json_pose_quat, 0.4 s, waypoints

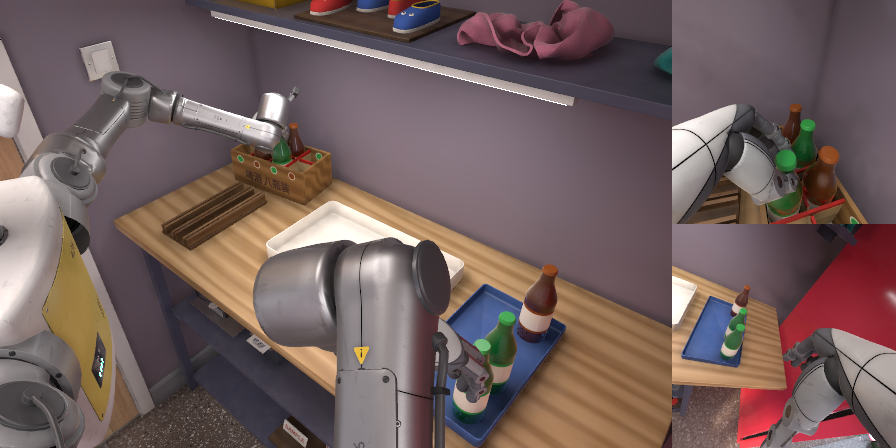R 483 -275 1216, 0 0 -100, 100 0 0, 104, tips 9 -10 133, 25 112 135, 7 113 135, -11 113 131. L 586 749 1043, 47 36 -80, 58 -82 -3, 19, tips 16 -32 134, 26 -66 135, 6 -70 135, -12 -47 60. Base. Camera 302 -557 1694, 26 76 -60, 94 -34 -2
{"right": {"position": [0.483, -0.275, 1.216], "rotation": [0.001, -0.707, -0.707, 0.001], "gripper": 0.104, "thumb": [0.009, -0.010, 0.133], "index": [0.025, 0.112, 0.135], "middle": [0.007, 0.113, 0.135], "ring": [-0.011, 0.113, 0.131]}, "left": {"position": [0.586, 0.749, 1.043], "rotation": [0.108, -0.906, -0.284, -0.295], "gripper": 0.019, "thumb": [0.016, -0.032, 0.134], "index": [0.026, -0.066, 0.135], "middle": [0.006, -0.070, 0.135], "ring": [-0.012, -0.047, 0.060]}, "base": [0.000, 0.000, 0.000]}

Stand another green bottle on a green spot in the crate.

{"right": {"position": [0.481, -0.277, 1.216]}, "left": {"position": [0.585, 0.747, 1.027], "gripper": 0.006, "thumb": [0.016, -0.031, 0.134], "index": [0.026, -0.067, 0.135], "middle": [0.007, -0.071, 0.135], "ring": [-0.011, -0.047, 0.060]}}
